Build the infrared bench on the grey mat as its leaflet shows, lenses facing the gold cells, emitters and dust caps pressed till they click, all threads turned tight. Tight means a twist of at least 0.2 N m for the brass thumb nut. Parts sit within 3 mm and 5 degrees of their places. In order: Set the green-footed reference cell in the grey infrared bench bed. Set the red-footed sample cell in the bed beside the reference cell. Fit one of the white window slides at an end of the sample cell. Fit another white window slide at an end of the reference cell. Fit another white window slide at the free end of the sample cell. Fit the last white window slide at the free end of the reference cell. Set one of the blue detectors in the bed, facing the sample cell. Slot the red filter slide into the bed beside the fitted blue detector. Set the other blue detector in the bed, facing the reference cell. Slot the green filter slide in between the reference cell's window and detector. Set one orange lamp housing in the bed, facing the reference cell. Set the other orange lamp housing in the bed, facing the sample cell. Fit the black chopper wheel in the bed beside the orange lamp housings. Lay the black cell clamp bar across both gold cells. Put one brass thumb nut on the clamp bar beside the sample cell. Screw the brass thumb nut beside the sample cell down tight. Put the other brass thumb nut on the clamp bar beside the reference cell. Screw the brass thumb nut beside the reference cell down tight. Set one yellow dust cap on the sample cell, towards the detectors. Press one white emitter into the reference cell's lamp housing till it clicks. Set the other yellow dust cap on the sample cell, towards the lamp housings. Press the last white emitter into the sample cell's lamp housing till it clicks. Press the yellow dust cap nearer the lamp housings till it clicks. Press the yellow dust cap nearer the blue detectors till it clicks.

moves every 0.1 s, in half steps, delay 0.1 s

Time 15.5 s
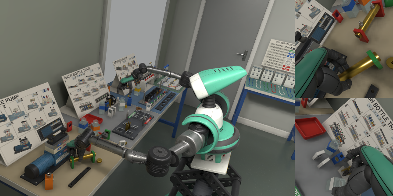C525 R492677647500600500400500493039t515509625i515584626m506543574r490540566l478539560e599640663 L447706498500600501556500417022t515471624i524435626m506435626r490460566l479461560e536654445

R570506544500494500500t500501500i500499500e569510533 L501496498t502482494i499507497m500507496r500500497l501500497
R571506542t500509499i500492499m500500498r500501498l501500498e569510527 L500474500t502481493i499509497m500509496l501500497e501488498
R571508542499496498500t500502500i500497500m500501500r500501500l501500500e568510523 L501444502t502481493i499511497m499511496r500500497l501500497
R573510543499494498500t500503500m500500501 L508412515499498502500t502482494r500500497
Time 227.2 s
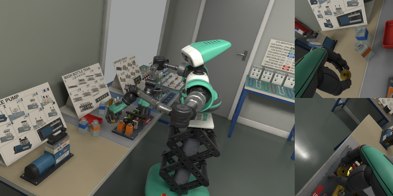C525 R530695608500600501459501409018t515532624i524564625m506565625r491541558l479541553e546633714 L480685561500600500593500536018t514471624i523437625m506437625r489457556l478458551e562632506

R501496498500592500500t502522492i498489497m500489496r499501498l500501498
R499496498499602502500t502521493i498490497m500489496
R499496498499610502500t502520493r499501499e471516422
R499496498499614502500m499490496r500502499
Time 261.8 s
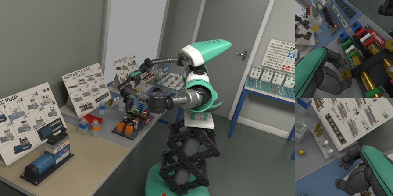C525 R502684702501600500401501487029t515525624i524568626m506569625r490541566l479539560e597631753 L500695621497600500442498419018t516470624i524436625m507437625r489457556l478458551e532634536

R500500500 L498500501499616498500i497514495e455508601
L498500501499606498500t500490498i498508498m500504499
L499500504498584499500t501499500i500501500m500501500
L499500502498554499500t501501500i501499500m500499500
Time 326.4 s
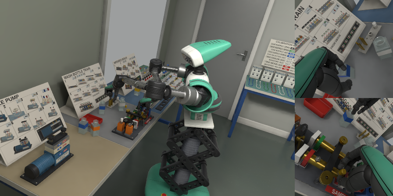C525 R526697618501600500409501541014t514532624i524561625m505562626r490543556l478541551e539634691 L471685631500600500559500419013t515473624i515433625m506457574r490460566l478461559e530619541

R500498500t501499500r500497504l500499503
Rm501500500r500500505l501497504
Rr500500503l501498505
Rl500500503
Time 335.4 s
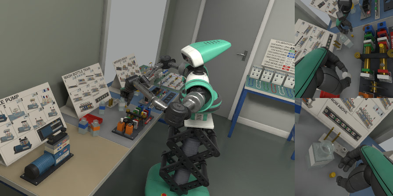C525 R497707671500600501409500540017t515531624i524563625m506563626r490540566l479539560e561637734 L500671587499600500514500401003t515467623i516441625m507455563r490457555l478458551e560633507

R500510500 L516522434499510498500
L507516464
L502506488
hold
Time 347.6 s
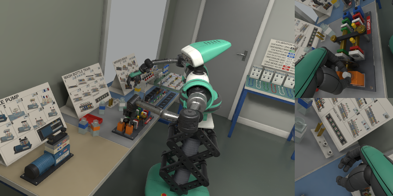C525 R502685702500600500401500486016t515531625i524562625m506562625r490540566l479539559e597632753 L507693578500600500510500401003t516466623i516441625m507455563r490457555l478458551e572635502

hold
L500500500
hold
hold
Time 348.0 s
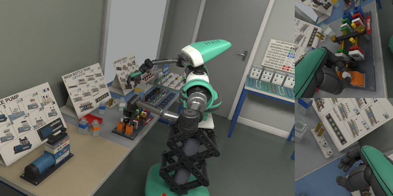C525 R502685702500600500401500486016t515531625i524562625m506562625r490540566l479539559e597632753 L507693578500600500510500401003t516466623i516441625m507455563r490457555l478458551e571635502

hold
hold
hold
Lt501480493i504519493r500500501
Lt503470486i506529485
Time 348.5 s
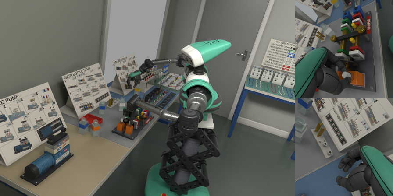C525 R502685702500600500401500486016t515531625i524562625m506562625r490540566l479539559e597632753 L507693578500600500510500401003t516466623i517441625m507455563r490457556l478458551e571635502

L502502499t503469486i505530485
L502506499
L500510500t507471487r500500499
L498514499t508469486i505530484
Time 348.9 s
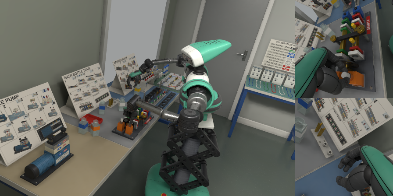C525 R502685702500600500401500486016t515531625i524562625m506562625r490540566l479539559e597632753 L507693578500600500510500401002t512465623i517442625m507455563r490457556l478458551e572635502

L498518499
L498522499
L498522499t506469486i505530484
hold
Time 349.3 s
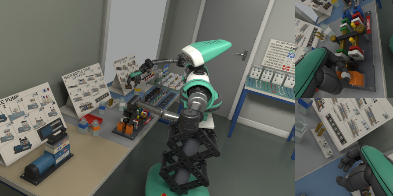C525 R503685702500600500401500486016t515531625i524562625m506562625r490540566l479539559e597632753 L507694578499600500510500401002t512465623i517442624m507455563r490457556l478458551e572635502

L498522499
hold
hold
L498510499t505479492i503521491
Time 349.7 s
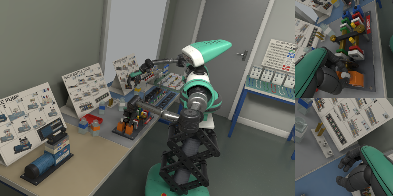C525 R503685702500600500401500486016t515531625i524562625m506562625r490540566l479539559e597632753 L507694578499600500510500401002t512465623i517443624m507455563r490457556l478458551e572636502

L498500499t501495499i500505499
L498500499t500501500i500499500
Lt500501500i500499500
Lt500501500i500499500
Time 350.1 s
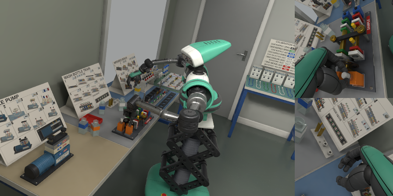C525 R502685702500600500401500486016t515531625i524562625m506562625r490540566l479539559e597632753 L507693578500600500510500401005t511468623i517440625m507455563r490457556l478458551e572636502

L501496498t500502500i500498500
L500476500t501505500i499495500m500500502r500501502l500501501
L499454502502502501500t503505501i499494500m500499504r500504504l501503503
L507446517506510500500t503503501i499496500m500502507r500501505l500501504
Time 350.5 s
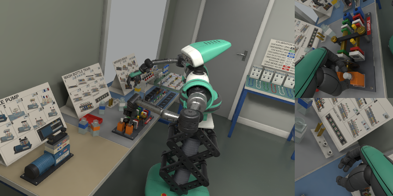C525 R502685702500600500401500486016t515531625i524562625m506562625r490540566l479539559e597632753 L507687578500600501509501400013t513473624i516435625m507455566r490460559l478460553e572635502

L517452534514520496500r500501503l500501503
L523464557521534494500m500500503r500499504l501500505
L529478571528544490500m500500502
L531490576529546486500m500500502r500499503l501500504
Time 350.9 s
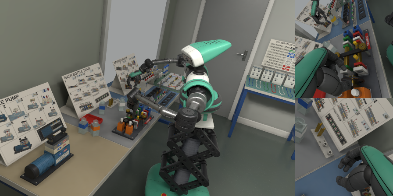C525 R502685702500600500401500486016t515531625i524562625m506562625r490540566l479539559e597632753 L512681589506599514488514402013t514473624i516434625m507456570r490459563l479461558e566636505

L530498574527544485500i499500500r500500502l500500502
L523506561522536488500m500500502e447518532
L518510543516526490500m499500502r500501501
L510506522508514494500m499500502r500501501
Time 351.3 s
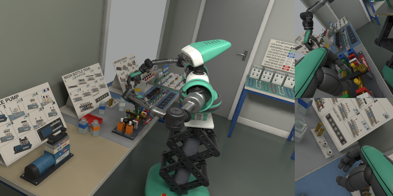C525 R502685702500600500401500486016t515531625i524562625m506562625r490540566l479539559e597632753 L518681602520594526465532412013t514473624i515433625m506457573r490459565l479461559e555640511

hold
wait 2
L500500500
Lt501500500i500499500
Lt515495500i500487501m500500506r500500501
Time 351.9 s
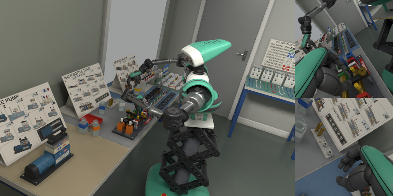C525 R502685702500600500401500486016t515531625i524562625m506562625r490540566l479539559e597632753 L518681603522594527463533413013t515473624i515433625m506457574r490460566l479461560e554640512

Lt540476492i500462497m499490532r499500517l500501506
Lt549457477i504443485m497447551r496474548l496493530
Lt534444462i510443474m498403528r493422545l487458543
Lt501444457i508467480m500405492r494403513l479425522
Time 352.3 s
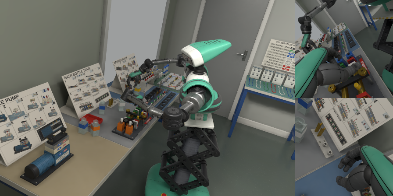C525 R502685702500600500401500486016t515531625i524562625m506562625r490540566l479539559e597632753 L518682603522594527463533413033t572422594i522367607m503381625r484408621l467437602e554640512

Lt488466473i507486489r496427483l486428493
Lt491488492i504494494m501489492r500475487l496465487
Lt498502503i499507507m500508507r500497497l500489491
Lt497514510i491537524m499548520r501526515l501504503
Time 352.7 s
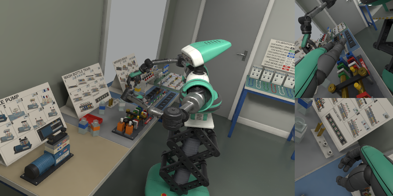C525 R502685702500600500401500486016t515531625i524562625m506562625r490540566l479539559e597632753 L518681603522594527463533413028t561401578i526361602m504355610r483362604l460383591e554640512

Lt487527512i490570527m500589499r504569511l506535514
Lt474538506i495577513m502586465r506590476l514571498
Lt466539493i500553500m503550450r505565450l515567470
Lt471540493l504538458
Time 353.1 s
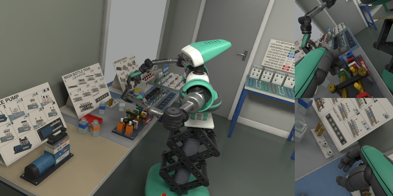C525 R502685702500600500401500486016t515531625i524562625m506562625r490540566l479539559e597632753 L518682603522594527463533413000t552413590i515439628m506454587r489457587l472453588e554640512

Lt473541491i501511498r501504482l505509476
Lt474541490i500508498m500501497r501501493l503501490
L500502500t474541491i499508498r500500496
L498520499t475541490m500500499l501500497
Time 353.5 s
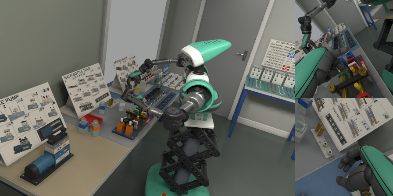C525 R502685702500600500401500486016t515531625i524562625m506562625r490540566l479539559e597632753 L518682603522594527463533413000t539410597i516444627m506457575r490460567l477462561e554641512

L496540499499500502500t488543485
L498550499t490530495i498501500
L500548500i498500500
L500536500t498504498
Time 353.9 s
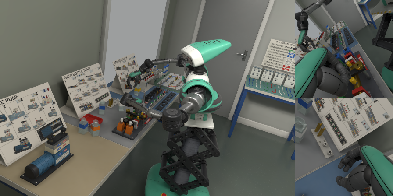C525 R502685702500600500401500486016t515531625i524562625m506562625r490540566l479539559e597632753 L518691603521594527463533413000t527453581i516448626m506456574r490460566l478462560e553643512

L501522498t499502498i498503499
L501514498t498503499i499502499
L501512498t498502500i499503499
L499516498t497501500
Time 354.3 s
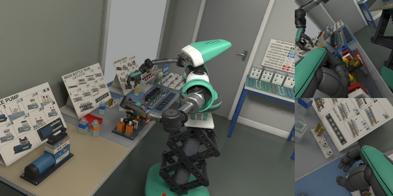C525 R502685702500600500401500486016t515531625i524562625m506562625r490540566l479539559e597632753 L518694603521594527463533413000t525456580i517449626m506456574r490460566l478462560e553644513

L499520498i500505498
L499524498t498500500
L499526498i500504499
Li501506498
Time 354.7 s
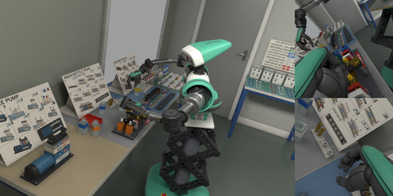C525 R502685702500600500401500486016t515531625i524562625m506562625r490540566l479539559e597632753 L518694603521594528463534413000t522456580i517449626m506456574r490460566l478462560e553645513

Lt499499500i501507498
Li502508497
Li501506498
L501522496i501507498
L501504496i500505498
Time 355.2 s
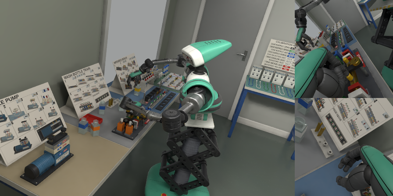C525 R502685702500600500401500486016t515531625i524562625m506562625r490540566l479539559e597632753 L518694603521594528463534413000t521455580i517449625m506456574r490460566l478462560e553645513

L501482498i501508497
L503460505e499482498
L508440515
L521440542i499496501
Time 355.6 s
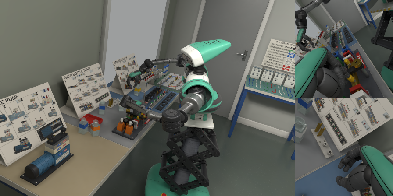C525 R502685702500600500401500486016t515531625i524562625m506562625r490540566l479539559e597632753 L518689604521594527463533413000t521456580i518456623m506456574r490460566l478462560e553642512

L532450568
L531476570i499496502
L524498553i500498501
L514506529i500498501
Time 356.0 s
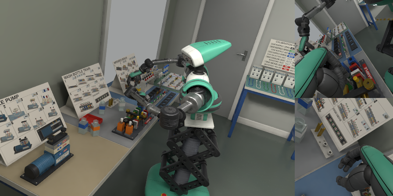C525 R502685702500600500401500486016t515531625i524562625m506562625r490540566l479539559e597632753 L524681616521594526463532413000t521456580i517453624m506456574r490460566l478462560e549642516

hold
hold
hold
L500522500501500498500e500500500
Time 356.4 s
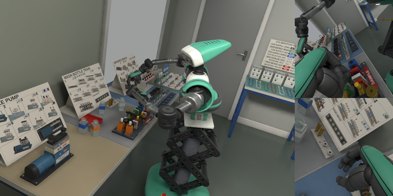C525 R502685702500600500401500486016t515531625i524562625m506562625r490540566l479539559e597632753 L525681618521594526463533413000t521456580i518452624m506456574r490460566l478462560e548642516

L499544502
L498554499
L498550499
L500536500
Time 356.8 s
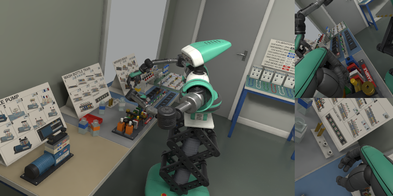C525 R502685702500600500401500486016t515531625i524562625m506562625r490540566l479539559e597632753 L525690618522594527463533413000t521456580i518452624m506456574r490460566l478462560e548645517

L501524498
L501514498
L501516498
L501520498
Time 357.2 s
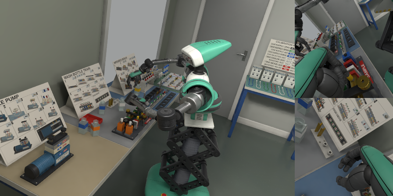C525 R502685702500600500401500486016t515531625i524562625m506562625r490540566l479539559e597632753 L525693618522594527463534413000t521456580i517452625m506456574r490460566l478462560e548646517

L501524498
L501528498
L501530498i499501500
L501532498
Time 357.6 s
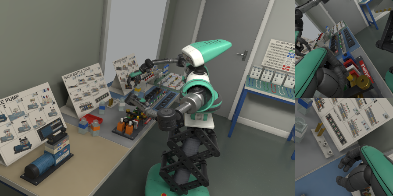C525 R502685702500600500401500486016t515531625i524562625m506562625r490540566l479539559e597632753 L525694618522594528463534414000t521456580i517451625m506456574r490460566l478462560e548646517

Li500502499
Li500503499
hold
hold
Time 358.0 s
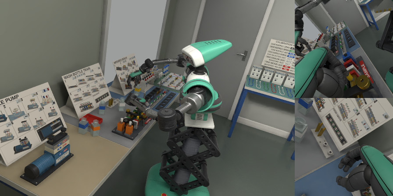C525 R503685702500600500401500486016t515531625i524562625m506562625r490540566l479539559e597632753 L525693618522593528463535414000t521455580i517450625m506456574r490460566l478462560e548646517

L501534498i500504499
L501536498i500504498
L499538496
L499538496i500504499
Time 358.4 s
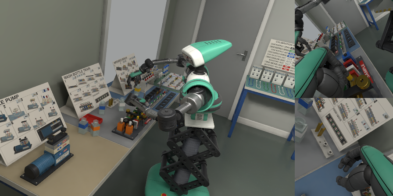C525 R503685702500600500401500486016t515531625i524562625m506562625r490540566l479539559e597632753 L525694618522593529463535414000t521455580i517451625m506456574r490460566l478462560e548647517

hold
L501538496
hold
L502538501i501505498
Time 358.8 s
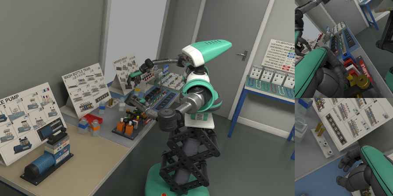C525 R503685702500600500401500486016t515531625i524562625m506562625r490540566l479539559e597632753 L525694618522593529463535414000t521456580i517450625m506456574r490460566l478462560e548647517

hold
hold
L499538498
hold
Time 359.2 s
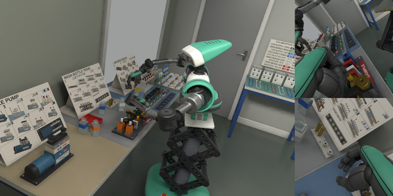C525 R503685702500600500401500486016t515531625i524562625m506562625r490540566l479539559e597632753 L525694619522593529463535414000t521456580i517453624m506456574r490460566l478462560e548647517

hold
L499540496
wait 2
L501514498
L498490499496498501500
L490470497496492501500i500502499e502478494
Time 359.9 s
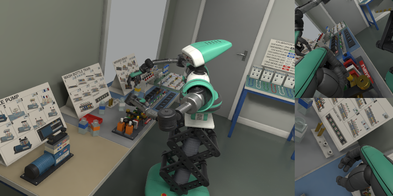C525 R502685702500600500401500486016t515531625i524562625m506562625r490540566l479539559e597632753 L525693618522594528463534413000t521456580i517453624m506456574r490460566l478462560e548646517

L476456491494484505500i500502499
L451460481487468509500i499497501
L428470474480454511500
L413480470478446510500i499496501
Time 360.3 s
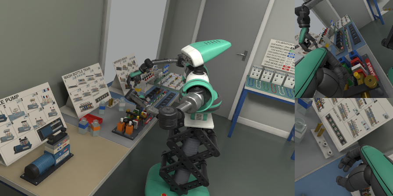C525 R502685702500600500401500486016t515531625i524562625m506562625r490540566l479539559e597632753 L517686616513596524478526406000t521456580i518455624m506456574r490460566l478462560e550640514

L407488470477444508500i500498501
L407494470475444505500
L413498472475446505500
L430506477480456504500e481480515
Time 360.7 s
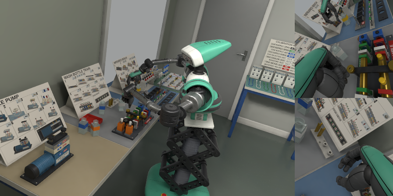C525 R502685702500600500401500486016t515531625i524562625m506562625r490540566l479539559e597632753 L497684609502600510516509402000t521456580i518453624m506456574r490460566l478462560e549636515

L448508484485468502500
L471506491491482502500
hold
L501502498
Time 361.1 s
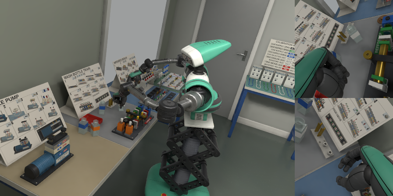C525 R502685702500600500401500486016t515531625i524562625m506562625r490540566l479539559e597632753 L487685606500600501536501407000t521456580i518452625m506456574r490460566l478462560e547634517

hold
hold
hold
L502502501
L502502501
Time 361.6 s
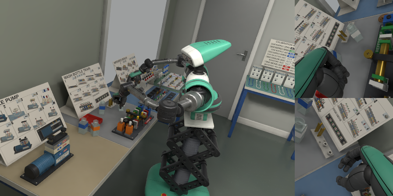C525 R502685702500600500401500486016t515531625i524562625m506562625r490540566l479539559e597632753 L487685606499600500535501406000t521456580i518452625m506456574r490460566l478462560e547634517

hold
hold
hold
hold
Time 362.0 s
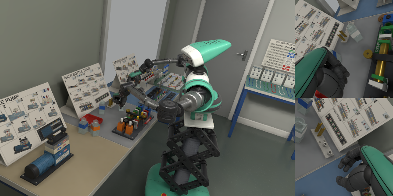C525 R502685702500600500401500486016t515531625i524562625m506562625r490540566l479539559e597632753 L487686606499600500535501406000t521456580i518452625m506456574r490460566l478462560e547634517

hold
hold
hold
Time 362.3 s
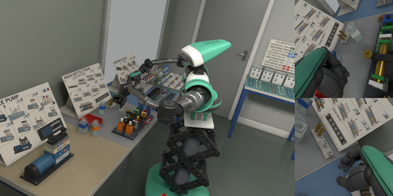C525 R502685702500600500401500486016t515531625i524562625m506562625r490540566l479539559e597632753 L487686606499600500535501406000t521456580i518452625m506456574r490460566l478462560e547634517

hold
hold
hold
hold
L500500500
done
